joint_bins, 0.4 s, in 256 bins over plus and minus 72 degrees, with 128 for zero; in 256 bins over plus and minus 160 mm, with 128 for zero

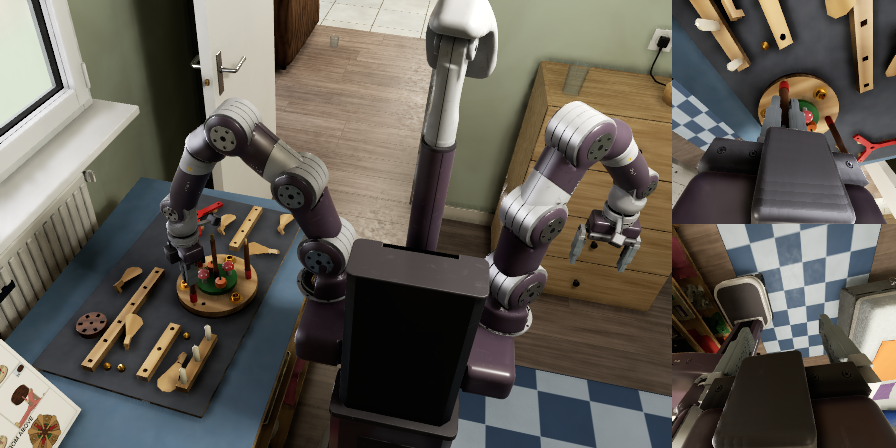R joints 50 0 6 127 1 48 -51, 234 -375 310, 0 0 -100, 0 -100 0, 94. L joints 85 22 20 112 -2 25 57, 89 552 154, -1 0 -100, 63 77 0, 13. Torso joints 666. Base. Camera -796 49 1166, 75 13 -65, 21 -98 5

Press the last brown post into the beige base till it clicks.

128 128 128 128 128 128 128 255 122 128 131 130 128 123 132 0 128 128 128 128
